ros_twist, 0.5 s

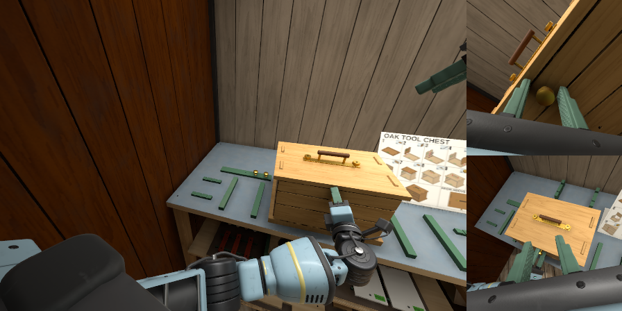R 662 -103 532, 46 51 -72, 75 -67 0, 34. L 657 -17 193, 97 26 2, 12 -40 -91, 43. Base. Head 30 31. Camera 124 46 600, 74 44 -51, 51 -86 0

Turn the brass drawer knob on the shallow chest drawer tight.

right_twist: {linear: {x: 0.000, y: 0.000, z: 0.000}, angular: {x: 0.00, y: 0.00, z: 0.00}}
right_gripper: {position: 0.034}
left_twist: {linear: {x: -0.002, y: 0.002, z: 0.000}, angular: {x: -2.07, y: -0.57, z: -0.04}}
left_gripper: {position: 0.042}
cmd_vel: {linear: {x: 0.000, y: 0.000}, angular: {z: 0.000}}
head: {pan: 0.00, tilt: 0.00}
